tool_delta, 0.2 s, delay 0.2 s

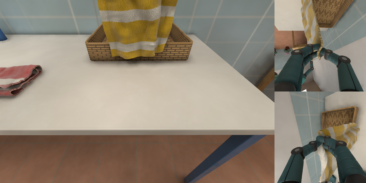R 102 -217 428, 1 65 76, 1 76 -65, 0, tips 0 -4 142, 12 -2 141, -12 9 146. L -111 -217 423, 65 65 41, -29 -29 91, 0, tips 0 7 142, 12 -6 145, -12 -8 145. Base. Head 0 42. Camera 247, 0 67 74, 100 0 0

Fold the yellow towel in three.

R499538506494500500500t500518489i500493497m500481491 L524472512504501500500t500482490i500515493m500515492 B500500500
